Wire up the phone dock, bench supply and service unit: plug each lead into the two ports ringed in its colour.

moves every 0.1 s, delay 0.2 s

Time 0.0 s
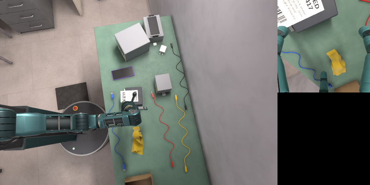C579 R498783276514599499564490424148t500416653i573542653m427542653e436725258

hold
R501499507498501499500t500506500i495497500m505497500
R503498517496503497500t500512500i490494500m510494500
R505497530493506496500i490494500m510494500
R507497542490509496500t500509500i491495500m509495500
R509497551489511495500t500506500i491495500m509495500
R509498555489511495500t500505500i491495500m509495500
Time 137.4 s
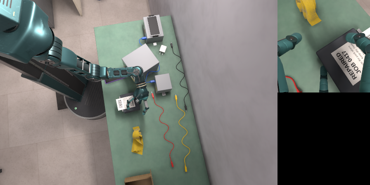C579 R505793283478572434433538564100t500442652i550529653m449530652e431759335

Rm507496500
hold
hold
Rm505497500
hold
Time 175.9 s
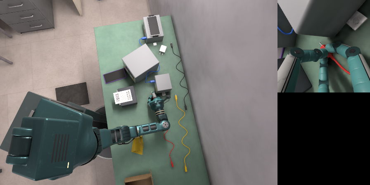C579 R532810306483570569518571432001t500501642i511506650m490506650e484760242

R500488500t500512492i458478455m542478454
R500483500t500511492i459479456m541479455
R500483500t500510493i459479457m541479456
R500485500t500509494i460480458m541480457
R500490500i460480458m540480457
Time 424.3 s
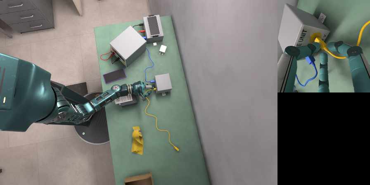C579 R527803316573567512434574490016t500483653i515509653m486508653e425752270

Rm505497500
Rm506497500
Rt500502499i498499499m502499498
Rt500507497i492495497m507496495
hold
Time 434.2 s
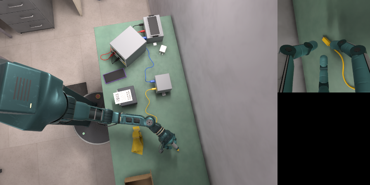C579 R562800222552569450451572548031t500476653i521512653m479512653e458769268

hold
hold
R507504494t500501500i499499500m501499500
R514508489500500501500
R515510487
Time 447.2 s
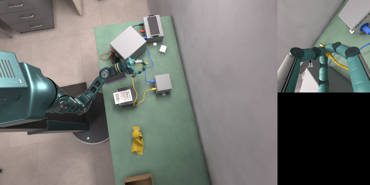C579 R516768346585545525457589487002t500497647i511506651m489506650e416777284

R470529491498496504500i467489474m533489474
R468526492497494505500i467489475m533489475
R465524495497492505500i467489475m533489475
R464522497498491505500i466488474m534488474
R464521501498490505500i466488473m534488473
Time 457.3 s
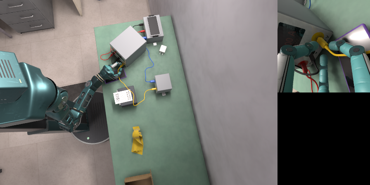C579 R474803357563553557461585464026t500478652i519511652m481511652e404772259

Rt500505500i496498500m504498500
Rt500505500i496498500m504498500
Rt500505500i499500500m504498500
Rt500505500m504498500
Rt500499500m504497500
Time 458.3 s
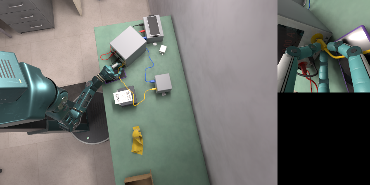C579 R475803357563553557461585464012t500485653i515509653m492505653e404773259

Rt500508497i490494495m508495494
Rt500508497i489494495m509495494
Rm509495494
Rt500504499i493496497m506497497
hold
R502500502
R503499504
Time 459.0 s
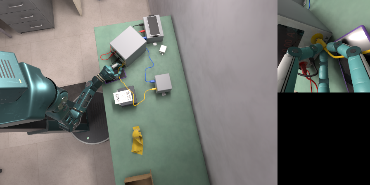C579 R475803357563553557461585464007t500488652i514508652m493504652e404773259

R504499506
R506499507t500504498m507496496
R507499508i492495496
R507498510
R506497510
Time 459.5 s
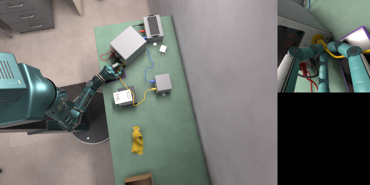C579 R475803357563554557461584464007t500490651i515509652m493504652e404773260

hold
R503501505i489494495m508495495
R500501502t500502499i488493495m509495495
R500501501t500503498i487492494m511494494
R501502500t500504498i486492494
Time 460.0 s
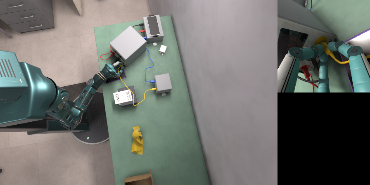C579 R477803359563553557461585464007t500492650i516509653m493504652e405773262

R502501500t500505498i485491493m513493493
Rt500505498i484491492m514492492
Rt500506497i483490491m515491491
R501500501t500506496i482490490m516491490
Rt500507496i481489489m517490489
Rt500507496i480488489m518490488
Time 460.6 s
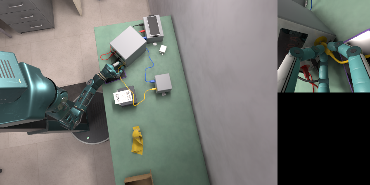C579 R477803359563553557461585464005t500493650i515509653m493504652e405773262

Rt500508496i479488488m519489487
Rt500508495i478487487m520488486
Rt500509495i477487486m521488485
R502500504t500509494i476486485m522487484
R504499506t500510494i475486484m523487483
R506499508i474485483m524486482
R507499509t500511494
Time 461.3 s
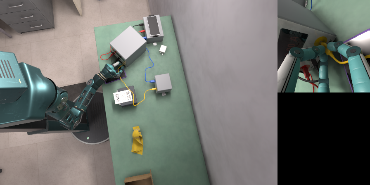C579 R477802359563553557461585464004t500495649i515509653m493504652e405773263

R506499509t500510494i473484482m525485481
R506498508t500510493i472484481m526485480
R505500508t500510494
hold
R505502507
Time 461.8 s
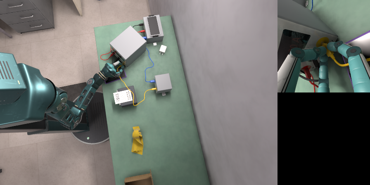C579 R477802360563554557461584463002t500498647i515509652m493504652e405774264

hold
R506502506
R506501506
hold
R505501507
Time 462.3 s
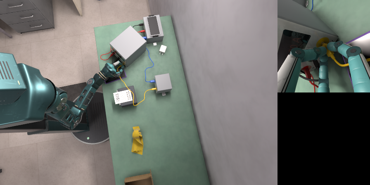C579 R478802360563553557461585464001t500498647i515509652m493504652e405774264

hold
hold
R502501504t500509494
R500501502t500504497i477487485m520488485
R500501502t500493502i489494494m505497495
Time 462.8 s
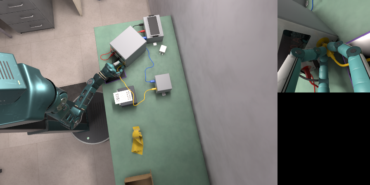C579 R478802360563553557461585464001t500498647i515509652m493504652e405774264

Rt500483505i501500499m492505500
Rt500482506i503502500m489506501
Rt500486504i503502500m488507501
Rt500495501i503502500m490506501
R499500500t500496501m493504501
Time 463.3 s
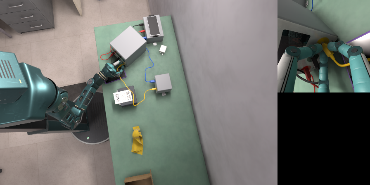C579 R478802360563553557461585464016t500484651i516509652m488507651e405774263

R496501497
R493502493t500496501i499500500
R491502490t500499500
R491502490m499501500
Rt500501500m502499500
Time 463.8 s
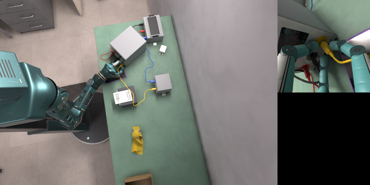C579 R476803359563553557461585464029t500478653i520511652m479512653e405773261

Rm503498500
R500500500m504498500
hold
Rt500503500i498499500m503498500
Rt500505500i496498500m505497500
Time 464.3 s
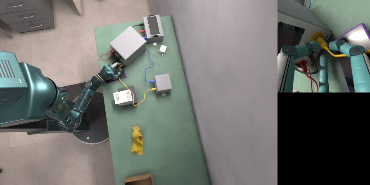C579 R474803356563553557461585464026t500479653i518511652m481511653e404772259

R499500500t500505500m505497500
Rt500505500i496498500m505497500
Rt500505500i496497500m505497499
Rt500505500i496497500m505497500
Rt500505500i495497500m505497500
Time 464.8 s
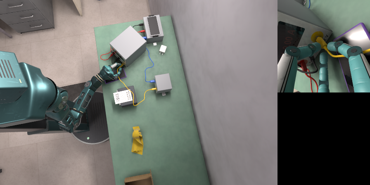C579 R473803356563553557461585464015t500485653i515509653m487508653e404772258

Rt500501500i500500499m505497500
Ri500500499m505497499
Rt500499499m505497499
Rt500505498i494497498m505497497
Rt500513494i484491491m514492490
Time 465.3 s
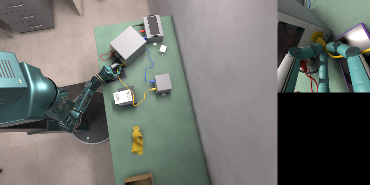C579 R473803356563553557461585464007t500488653i514508653m493504653e404772258

Rt500520489i475486484m522487482
Ri476486483m522487482
Rt500510494i481489488m515491489
Rt500508495i483490489
Rt500506497i487493493m514492491
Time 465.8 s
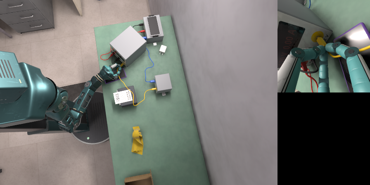C579 R473803356563553557461585464000t500496649i510506651m495503651e404772258

Rt500503499i493496496m509495495
Rt500501500i496498498m506497497
hold
Rt500503499i495497498m508496496
Rt500503499i496498498m507496496
hold
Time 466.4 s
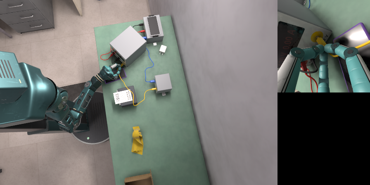C579 R473803356563553557461585464000t500493651i509505651m494504652e404772258

Ri495497498
R502500503
R504500505
R505499506
R507498508i495497497m508495496
R508498509
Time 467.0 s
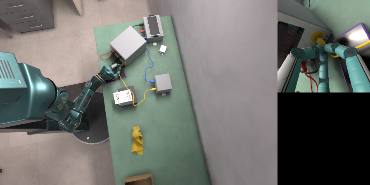C579 R473803356563554557461584464000t500493651i509505652m493504652e404772259

R509497510
R509497509
hold
R506498505
R505499505501501499500
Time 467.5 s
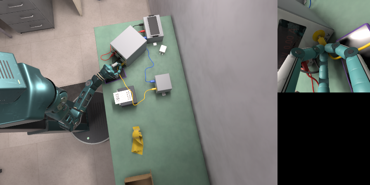C579 R474803358562554557461584463001t500493651i510506651m492505653e405773260

R504500504
R504500502
R505499502m509495495
R504498501
hold
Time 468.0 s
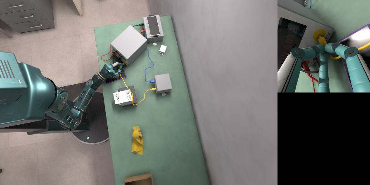C579 R475803359562554557461584464001t500493651i510506651m493504653e405773261

R503499502
hold
R502499502
hold
Rt500504498i493496497m510494494
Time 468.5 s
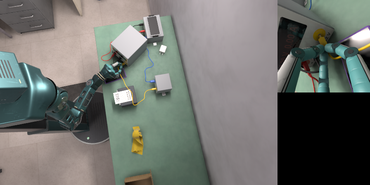C579 R476803359563553557461585464001t500493651i510506651m493504653e405773261

Rt500505498i492495496m511494494
R503499501500499500500t500505497i491495495m512493493
R504499499t500506497i490494494m513492492
R504498498501498499500t500507496i488493494m515492491
R505498498501497499500t500508496i488493493m516491490
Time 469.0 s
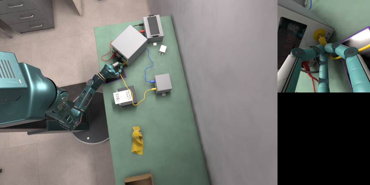C579 R476803359562554557461584463001t500494651i510506652m493504653e405773261

R506498498t500508495i487492492m517490489
R506498498500498500500t500509495i486492491m518490488
R505498499t500508495i487493492
Rt500505498i492495496m513492492
Rt500499501i499499500m506497497
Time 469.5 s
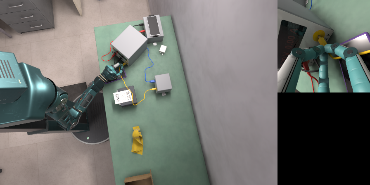C579 R477802357559553560463585462000t500495651i508505651m493504653e401773262

R501500500500500500500t500499500
hold
hold
R500500501m505497497
hold
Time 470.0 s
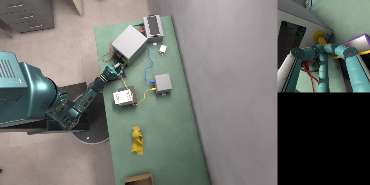C579 R478802357559554560462584462001t500492651i509505651m493504653e401773262

hold
hold
R501500500
R502499500
R503499500
R504499499
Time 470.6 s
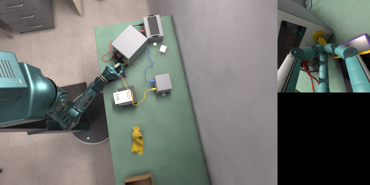C579 R478802357559554560463584462001t500492651i509505651m493504653e401773262

R505498499
R505498500t500502500m506496497
R504498502
R503499503
hold
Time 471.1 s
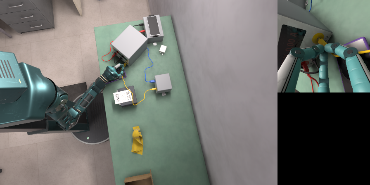C579 R479801356559554560462584462001t500493651i510506652m492504653e400773262

Rt500501499
hold
hold
hold
hold
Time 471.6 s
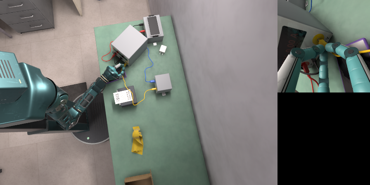C579 R479801356559554560462584462002t500493651i511506652m492505654e400773263

hold
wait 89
R501498503
R501496503
R500495503
R500496503
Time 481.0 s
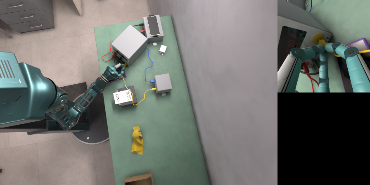C579 R479801356559554560462584462002t500493651i511506652m492505654e400773263

R500497502
R500497501
hold
R500498501
R500499501
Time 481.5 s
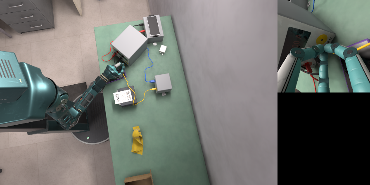C579 R480799357559553560463584462000t500493651i509505652m493504653e400773263

hold
hold
hold
hold
Rm505497497
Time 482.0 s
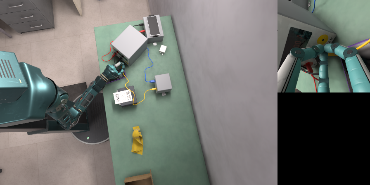C579 R480799357559553560463585462000t500493651i509505652m493504653e401773263

R499498498501501499500t500499499i499499499m503498497
R497494494502503496500t500493501i504503500m496502499
R494490489503506494500t500485501i510506501m488507500
R492487482503509494500t500484501i512507501m485508500
R495487479501512497500t500490500m488507500
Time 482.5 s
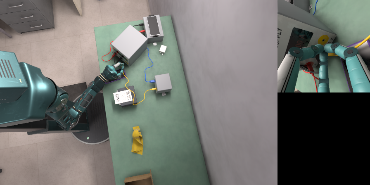C579 R479797356563550559465587465004t500489652i510506651m492504652e400773261

R500490480498513503500t500496500
R504494483495512507500
R504496486494510510500
R504497489493509511500
R504497490492507512500
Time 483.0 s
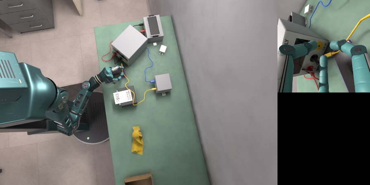C579 R478792345572553544456585471032t500476652i521512652m479512652e403771254

R503499489492505513500
R503501488493504513500
R505505487493503513500
R508509486494501514500
R508511487495500512500
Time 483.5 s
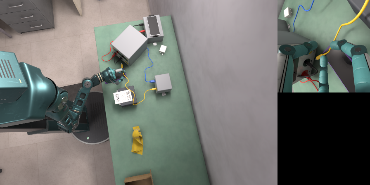C579 R480792339561574528434568467032t500476652i521512652m479512652e403772258

R507510489496500509500
R504507493498500506500
R502503497
hold
hold
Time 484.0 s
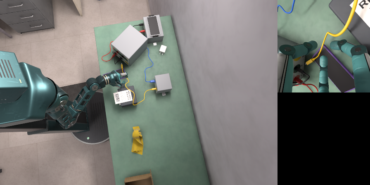C579 R482797333548585523423553464032t500476652i521512652m479512652e399773265

R504506501
R508512503499500500500
R510515504
R509518504
R510519503
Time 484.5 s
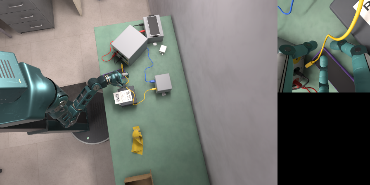C579 R484799334548585522424553463032t500476652i520512652m479512652e400773266

R509514503501500500500
R505507501
hold
Rm500500501
Ri501501501
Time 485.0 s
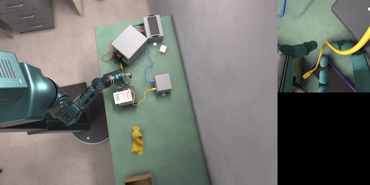C579 R488806335548585522423553464031t500476652i520512652m479512652e401774269

R500501500t500501500i499500500
Rt500505500i496498500m504498500
Ri495497500
Rt500505500m504498500
Rt500505500i496497500m504498500
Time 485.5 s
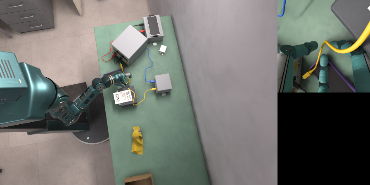C579 R488806335548585522423553463027t500478652i519511652m481511652e401774269

Rt500505500i495497500m504498500
Rt500505500i495497500m504498500
Rt500505500i495497500m504498500
Rt500505500i495497500m504498500
Rt500505500i495497500m504498500
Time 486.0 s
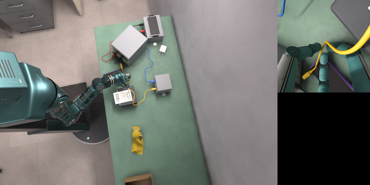C579 R488806335548585522423553463013t500486652i513507653m487508652e401774269

Rt500505500i495497500m505497500
Rt500506500i494496499
Rt500507499i493496498m506497499
Rt500508498i494497498m507496498
Rt500503498i496498498m508496498
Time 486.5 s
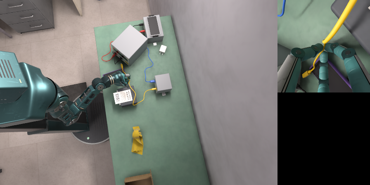C579 R488806335548585522423553463005t500490654i509505655m489506654e401774269

Rt500506497i493496496m506497497
Rt500511495i487493493m511494494
Rt500515493i482490490m516491490
Rt500516492i481489488m517490489
hold
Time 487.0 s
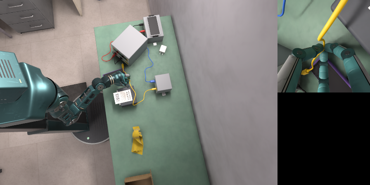C579 R488806335548585522423553463003t500491654i509505655m491505654e401774269

hold
hold
hold
hold
hold
